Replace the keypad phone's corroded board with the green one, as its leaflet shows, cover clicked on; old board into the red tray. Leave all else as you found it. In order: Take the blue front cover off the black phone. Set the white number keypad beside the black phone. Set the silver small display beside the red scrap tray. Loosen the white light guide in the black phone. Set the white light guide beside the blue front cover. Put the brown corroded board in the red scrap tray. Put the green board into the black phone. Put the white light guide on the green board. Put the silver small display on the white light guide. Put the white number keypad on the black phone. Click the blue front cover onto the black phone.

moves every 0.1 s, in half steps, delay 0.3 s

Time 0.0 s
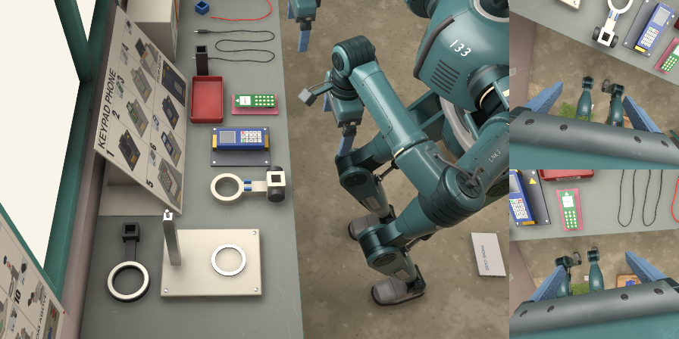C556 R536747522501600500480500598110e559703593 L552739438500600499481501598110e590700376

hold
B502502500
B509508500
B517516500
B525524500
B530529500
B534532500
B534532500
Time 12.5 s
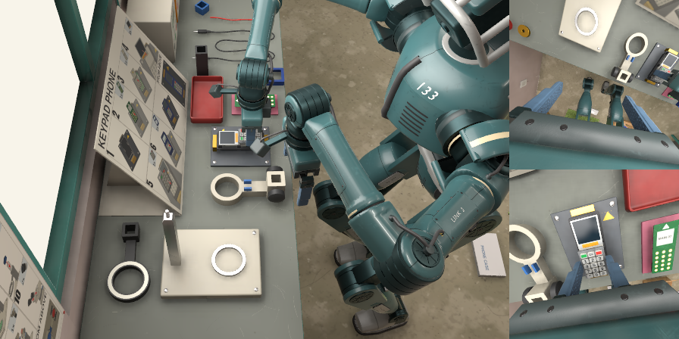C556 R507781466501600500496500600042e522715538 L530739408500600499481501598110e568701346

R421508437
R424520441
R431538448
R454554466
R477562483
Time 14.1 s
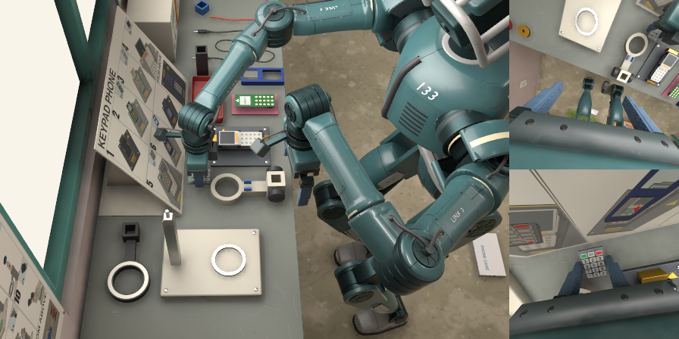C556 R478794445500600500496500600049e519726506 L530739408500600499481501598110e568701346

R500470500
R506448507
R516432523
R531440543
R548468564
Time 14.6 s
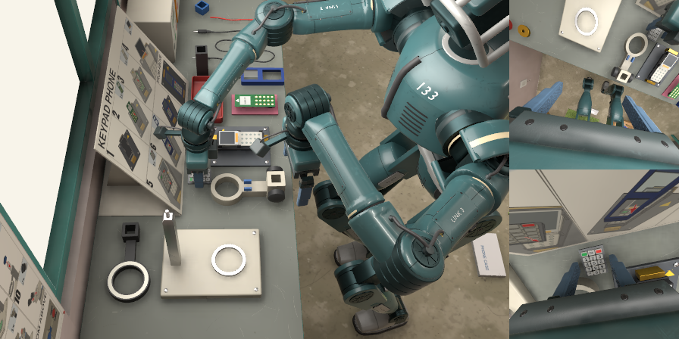C556 R478790445500600500496500600054e519722508 L530739408500600499481501598110e568701346

R556490574
R558498580
R550508567e516494580
R536524545e511502547
R520532524e506510525
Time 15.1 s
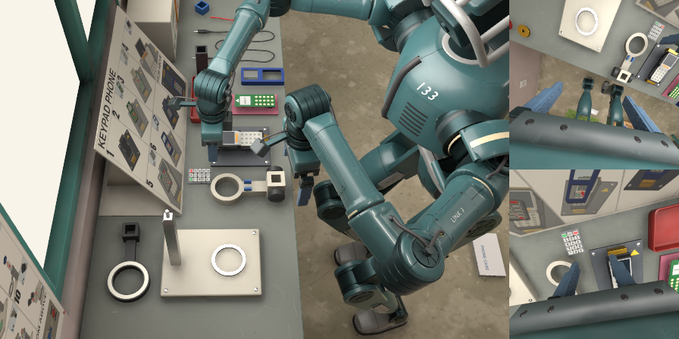C556 R489780459500600500496500600054e520716530 L530739408500600499481501598110e568701346

R507526510e502514510
R501512503e499506502
R500506500e500504500
Re500500500
hold
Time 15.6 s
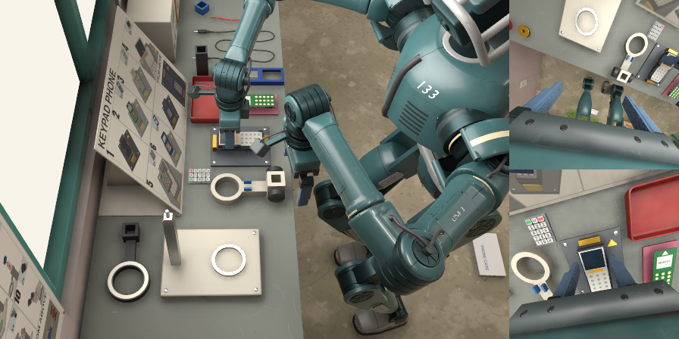C556 R496785468500600500496500600054e522718538 L530739408500600499481501598110e568700346

hold
R500500500500500500495
hold
hold
R500500500500500500495
hold
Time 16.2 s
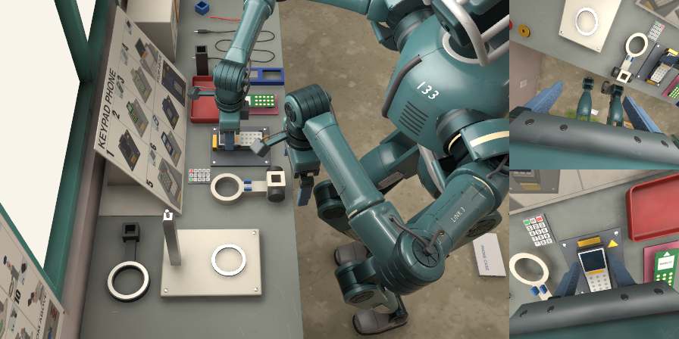C556 R496785468500600500496500600049e522718537 L530739408500600499481501598110e568700346

R500500500500500500495
hold
hold
R500496500
R500486500500500500495
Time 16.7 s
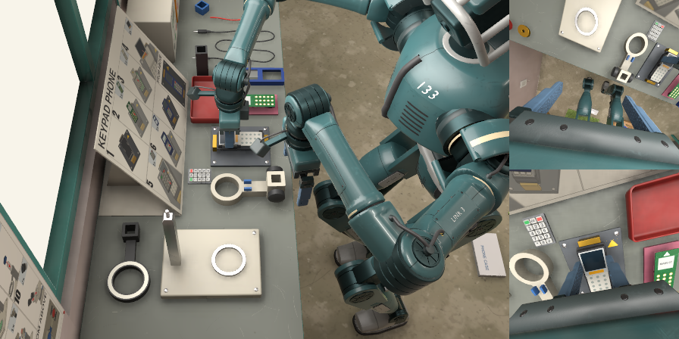C556 R496785468500600500496500600043e522718537 L530739408500600499481501598110e568700346

R501466507
R500444520
R499446546
R499470579
R498492600
R497498607
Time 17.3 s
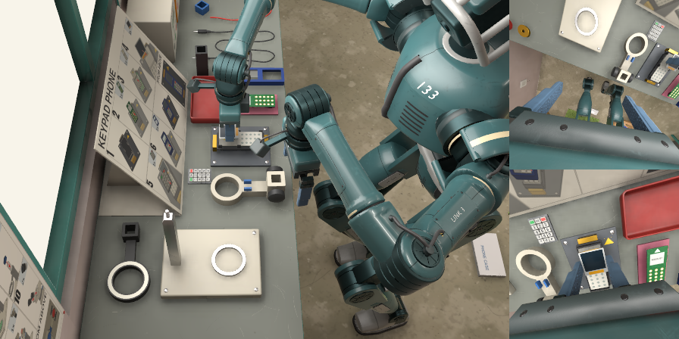C556 R496777471500600500496500600042e524714542 L530739408500600499481501598110e568700346

R497500607e547498575
R498500605e552498573
R500502606e552502564
R499500607
R498504609
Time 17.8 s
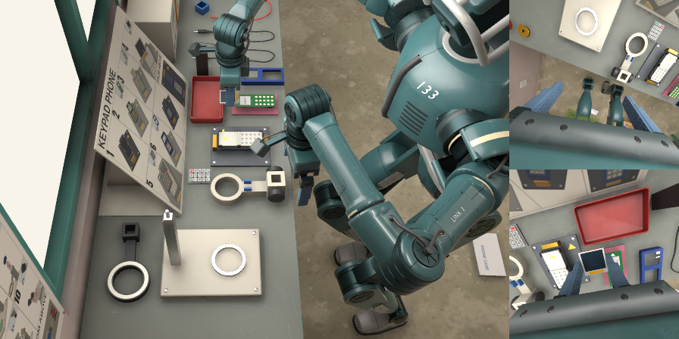C556 R495774498500600500496500600042e536714564 L530739408500600499481501598110e568701346

R497508607
R499528588
R498558556
R499578530
R499576513
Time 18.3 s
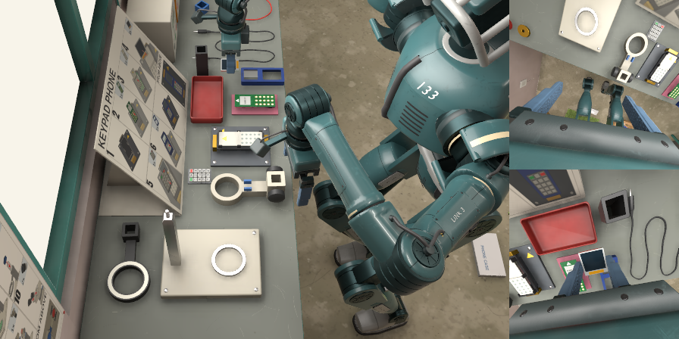C556 R495776526500600499496501600042e551716578 L530739408500600499481501598110e568700346

R499556502
R501536498
R500518500500500500500
R500506500
hold
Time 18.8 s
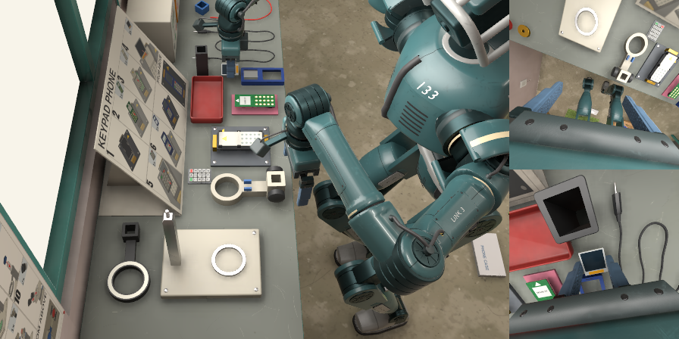C556 R495794531500600500496500600042e551721578 L530739408500600499481501598110e568700346

hold
R500502500500500500512
hold
hold
hold
R501488498
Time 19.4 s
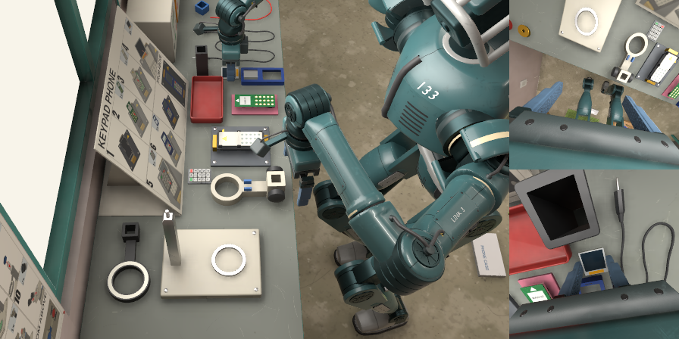C556 R495794532500600500496500600049e551721578 L530739408500600499481501598110e568700346

R501468498e499484502
R499442497
R500416496
R506418477
R511440443
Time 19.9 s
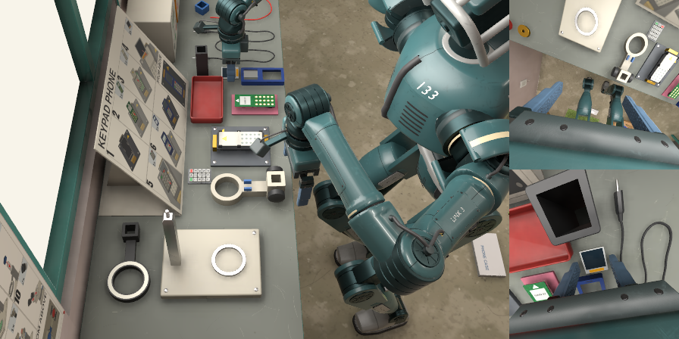C556 R495790531500600500496500600054e551718578 L530739408500600499481501598110e568700346

R515470415
R517490402
R520498399
R520500399e450492451
R520500399e449490443
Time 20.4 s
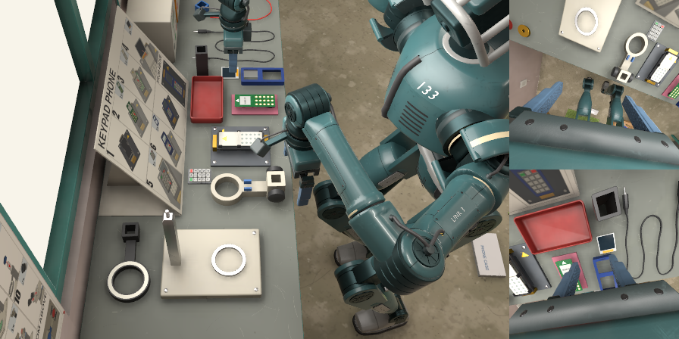C556 R497775518500600500496500600054e545715573 L530739408500600499481501598110e568700346

R520500399e450490437
R519500396
R518500398
R518510405
R518524409
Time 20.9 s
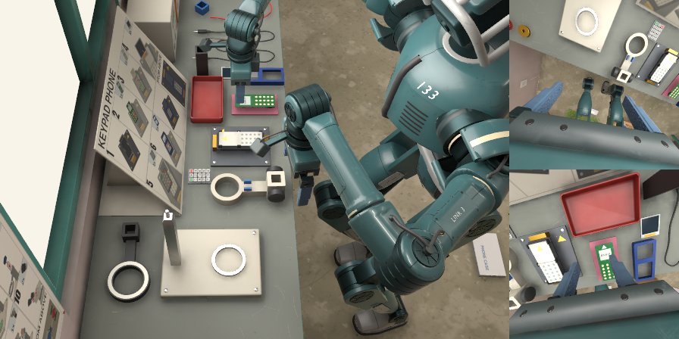C556 R503775491500600500496500600054e531713557 L530739408500600499481501598110e568700346

R512540431
R507548466
R502544490
R500530500
R498516499
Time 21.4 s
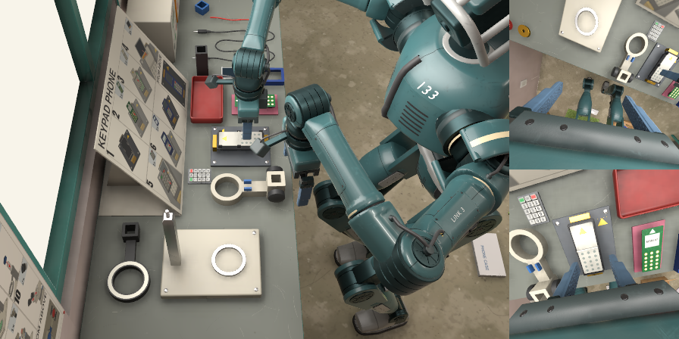C556 R507781469501600501496499600054e523717541 L530739408500600499481501598110e568700346

hold
hold
hold
hold
R501500503
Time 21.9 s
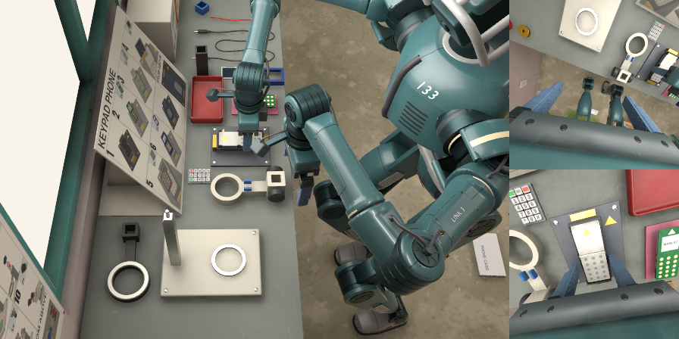C556 R507786468500600500496500600054e523719540 L530739408500600499481501598110e568700346

R501498503500500500495
hold
R500500500500500500495
hold
R500500500500500500495
hold
R499500502500500500495
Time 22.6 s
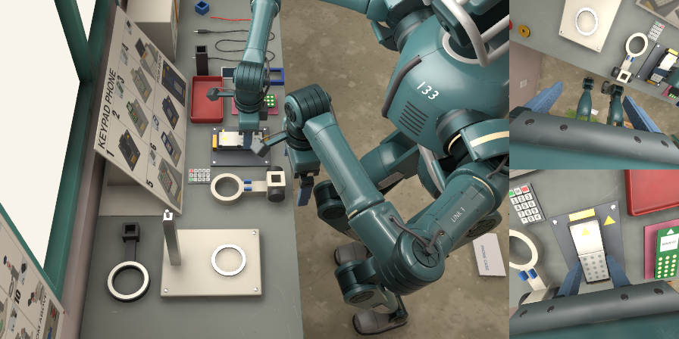C556 R507786468500600500496500600045e523719541 L530739408500600499481501598110e568700346

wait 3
R500500500500502500510
R500500500500502500507
R500500500500500500500
hold
hold
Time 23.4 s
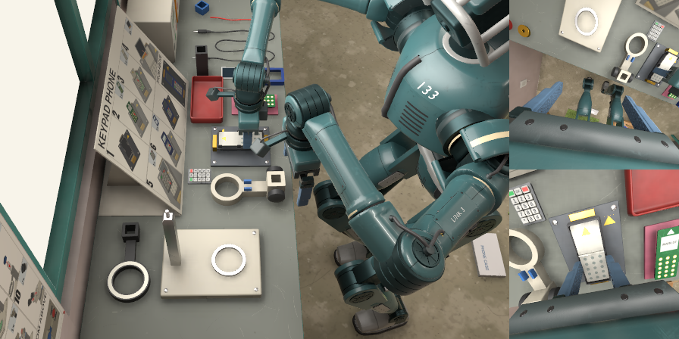C556 R507786469500600500497500600051e523719541 L530739408500600499481501598110e568700346

hold
R500498500500500500495
hold
R500500500500500500495
hold
hold
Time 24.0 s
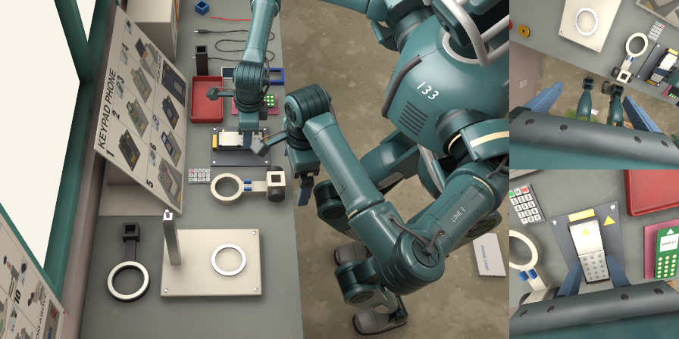C556 R507786469500600500496500600044e523719541 L530739408500600499481501598110e568700346

hold
R500500500500500500495
hold
hold
R500500500500500500510
R500500500500500500507
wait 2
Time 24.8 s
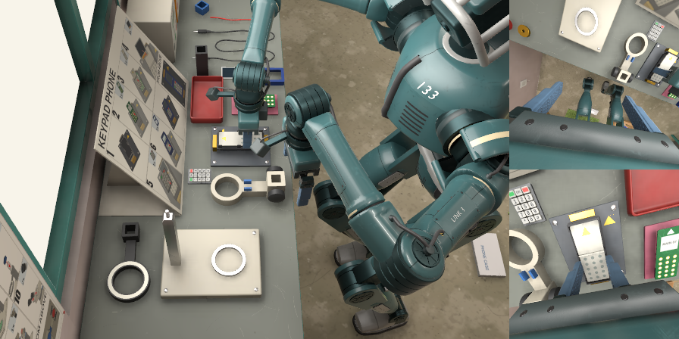C556 R507786468500600500496500600048e523719541 L530739408500600499481501598110e568700346

hold
R500498500
R500498500500500500495e499494497
Re499494497
R500500500500500500495
hold
R500500500500500500495
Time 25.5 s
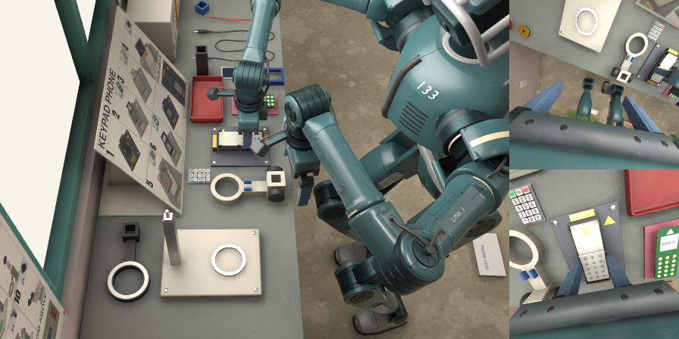C556 R507786468500600500496500600044e523718541 L530738408500600499481501598110e568700346

hold
R500500500500500500495
hold
R500500500500500500495
hold
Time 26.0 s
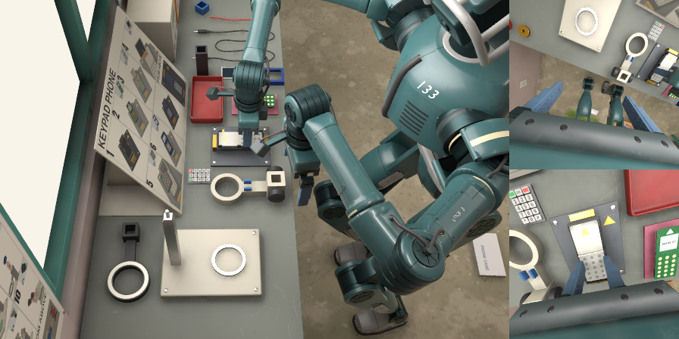C556 R507786469500600500496500600030e523718541 L530739408500600499481501598110e568700346

R500500500500500500495
hold
R500500500500500500495
hold
R500500500500500500496
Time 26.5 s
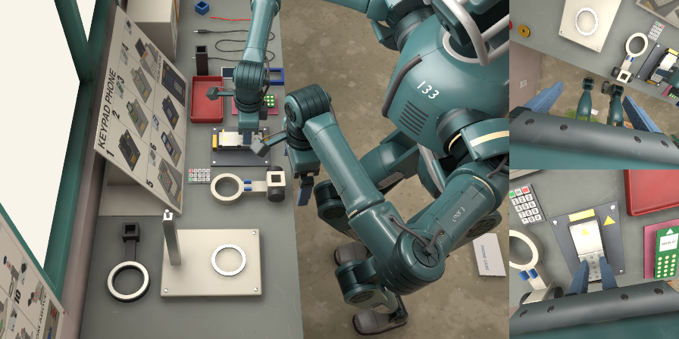C556 R507786469500600500496500600019e523718541 L530739408500600499481501598110e568700346

hold
R500500500500500500497
hold
R500500500500500500497
hold
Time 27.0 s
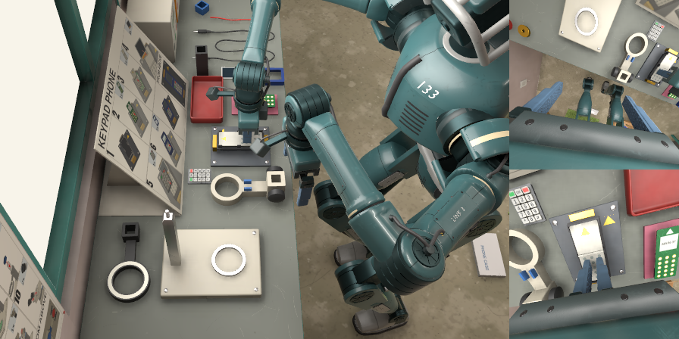C556 R507786469500600500496500600006e523718541 L530739408500600499481501598110e568700346

hold
hold
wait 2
R500500500500500500540
R500500500500500500540
R500500500500500500540
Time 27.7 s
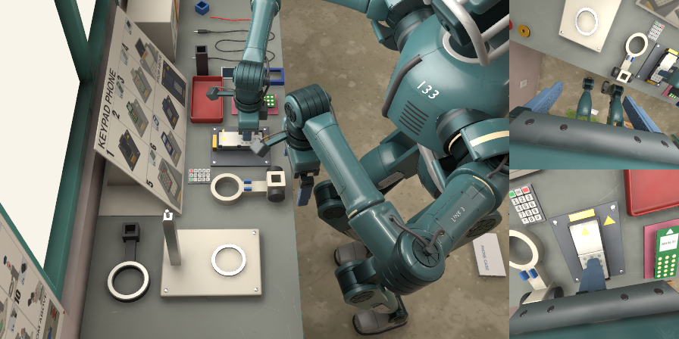C556 R507786469500600500496500600000e523718541 L530739408500600499481501598110e568700346

R500500500500500500536
hold
hold
hold
hold
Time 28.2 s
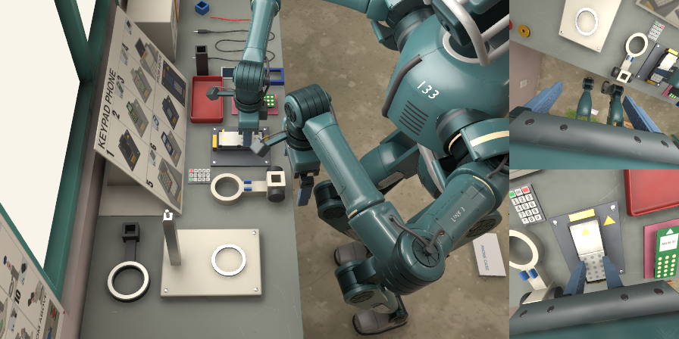C556 R507786469500600500496500600040e523718541 L530739408500600499481501598110e568700346

hold
R500502500
R500502500500500500495
R500502500
R500500500500500500495
R500500500500500500495
hold
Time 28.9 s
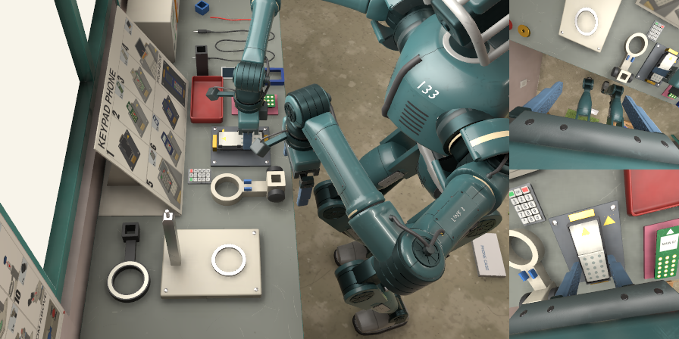C556 R507786469500600500496500600044e523718541 L530739408500600499481501598110e568700346

R500500500500500500495
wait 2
R500494500
R499484502
R502464501500500500495
R501454503
R500470500500500500495
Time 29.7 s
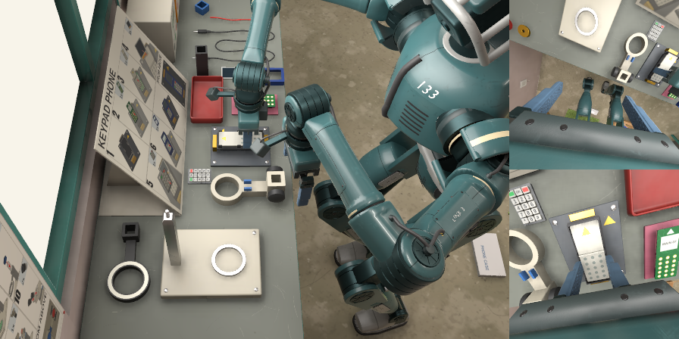C556 R507785469501600500496500600038e523717541 L530739408500600499481501598110e568700346

R500490500
R500500500500500500495
hold
R500500500500500500495
hold
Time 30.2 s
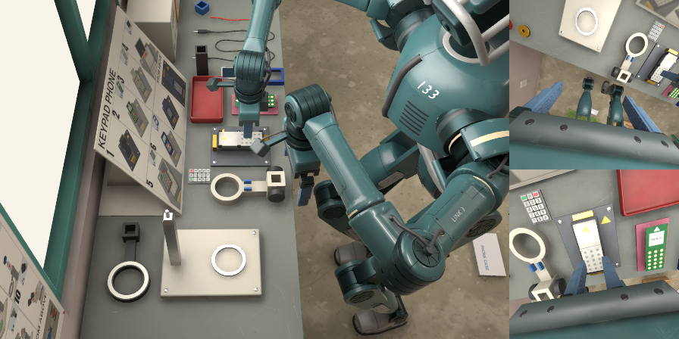C556 R507778469501600500496500600025e523714542 L530739408500600499481501598110e568700346

R500500500500500500495
hold
R500500500500500500496
hold
R500500500500500500497
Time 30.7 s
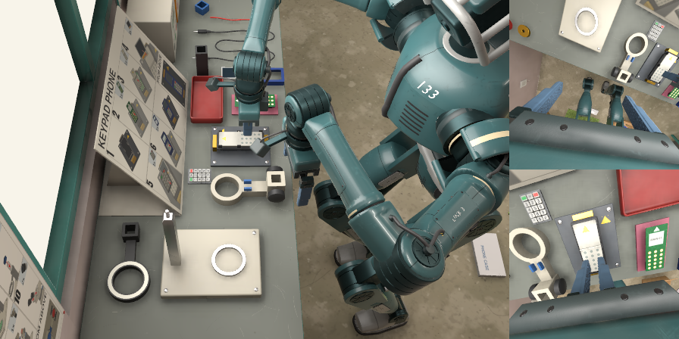C556 R507778469501600500496500600014e523714542 L530739408500600499481501598110e568700346

hold
R500500500500500500540
R500500500500500500540
R500500500500500500540
R500500500500500500540
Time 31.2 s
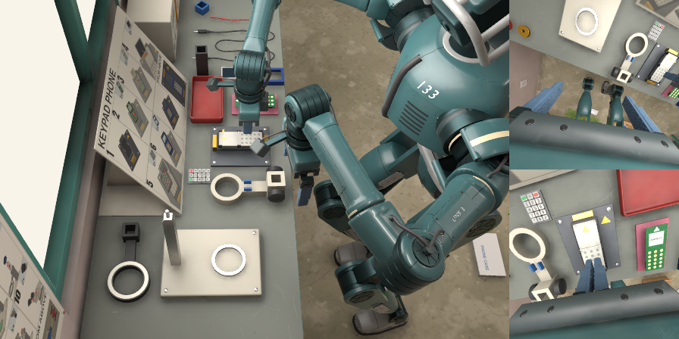C556 R507778469501600500496500600004e523714542 L530739408500600499481501598110e568700346

R500500500500500500532
hold
hold
hold
R500502500
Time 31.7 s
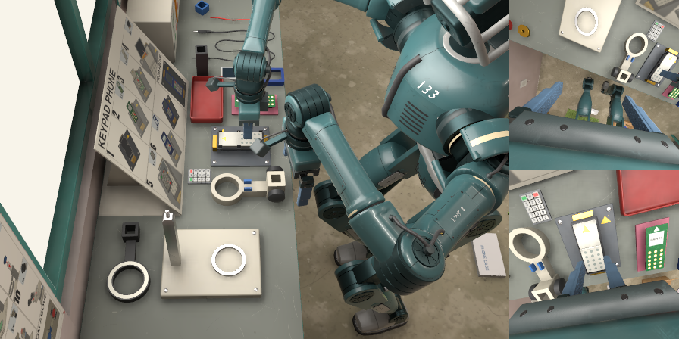C556 R507778469501600500496500600044e523714542 L530739408500600499481501598110e568700346

R501514498
R499526497
R499532497
R499530497
R500522500
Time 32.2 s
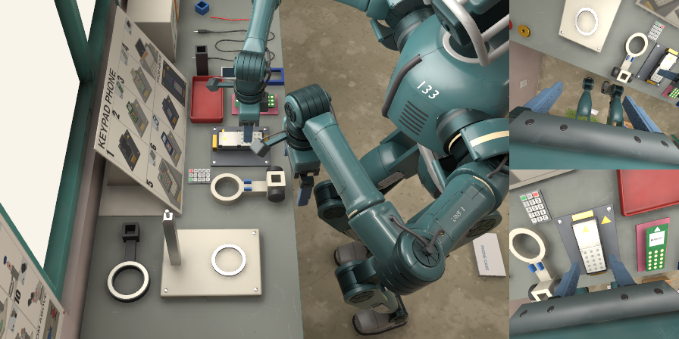C556 R507780469501600500496500600054e523716541 L530739408500600499481501598110e568700346

R500514500499500502500
hold
hold
hold
hold
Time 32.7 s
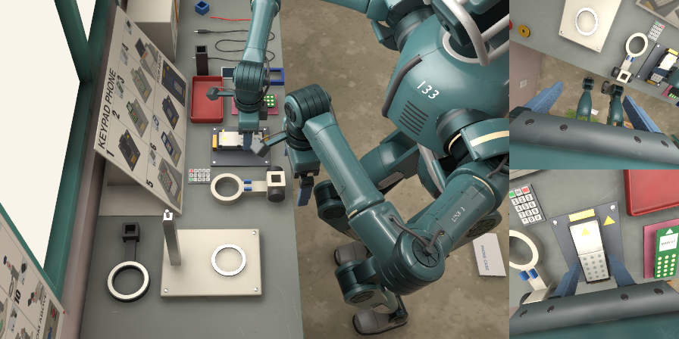C556 R507786468500600500496500600054e523718541 L530739408500600499481501598110e568700346

R500500500500500500495
hold
R500500500500500500495
hold
R500500500500500500495
hold
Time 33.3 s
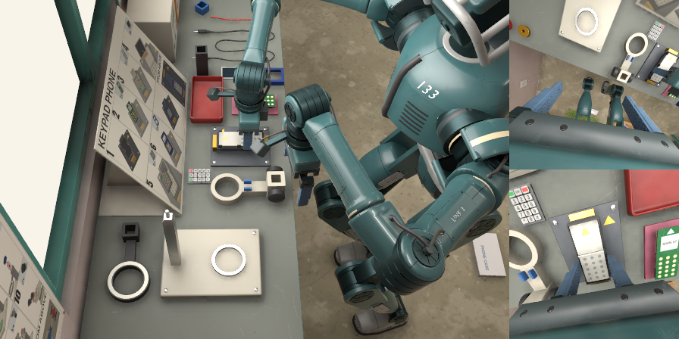C556 R507786468500600500496500600044e523718541 L530739408500600499481501598110e568700346

hold
hold
R499500502500500500505
hold
hold
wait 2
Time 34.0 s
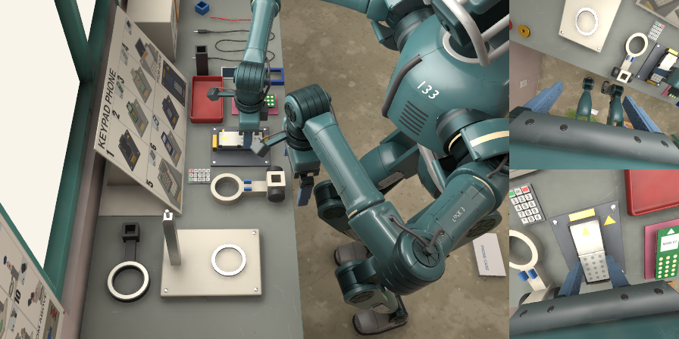C556 R507786469500600500496500600048e523718541 L530739408500600499481501598110e568700346

R500502500
R500502500500500500495
hold
R501500498500500500495
R500500500500500500495
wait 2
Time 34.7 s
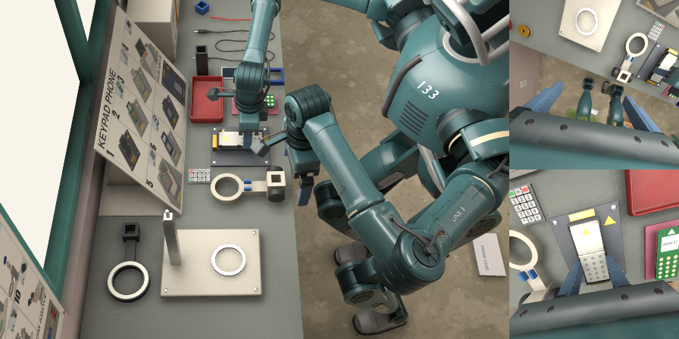C556 R507786468500600500496500600043e523718541 L530739408500600499481501598110e568700346

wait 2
R500496500
R500490500
R500486500
R500484500
R500478500
R500474500
R500482500
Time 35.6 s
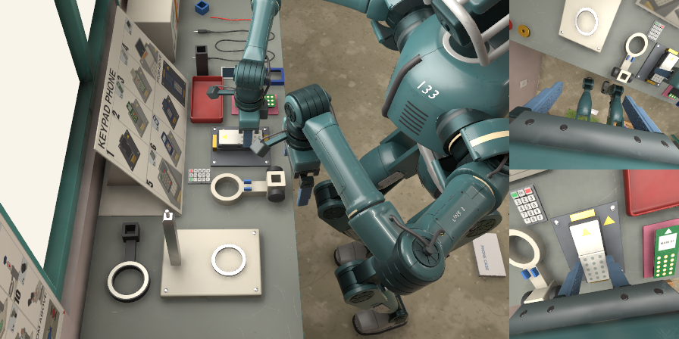C556 R507784468500600500496500600043e523717541 L530739408500600499481501598110e568700346

hold
hold
R500510500506500501500
R499518502512500503500
R498518499
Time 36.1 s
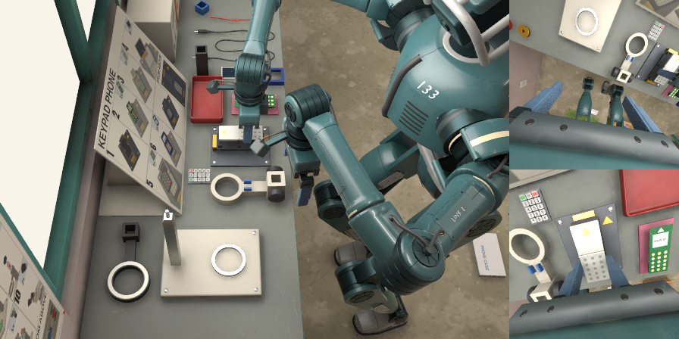C556 R507780469500600500496500600043e523716541 L530739408500600499481501598110e568700346

R500512500
R502508501
R500508500
R501504498
R503502497
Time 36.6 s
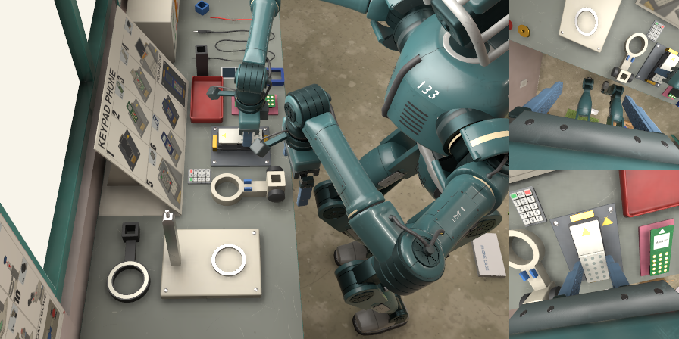C556 R507784469498600505496495600043e522717539 L530739408500600499481501598110e568700346

hold
R501504498
R500508500495500497500
R499508502491500496500
R499504502493500497500
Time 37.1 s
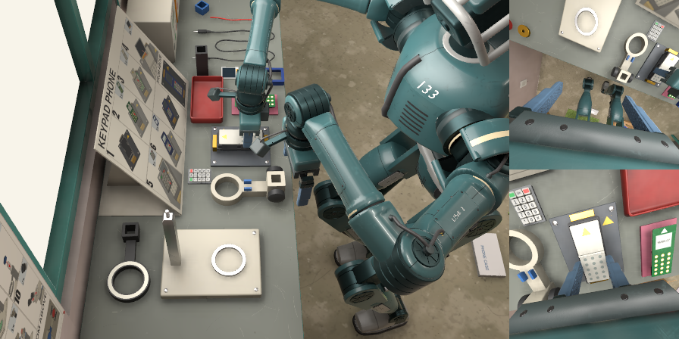C556 R507785468498600505496495600043e522717538 L530739408500600499481501598110e568700346

hold
hold
hold
R500500500500500500510
R500500500500500500505
hold
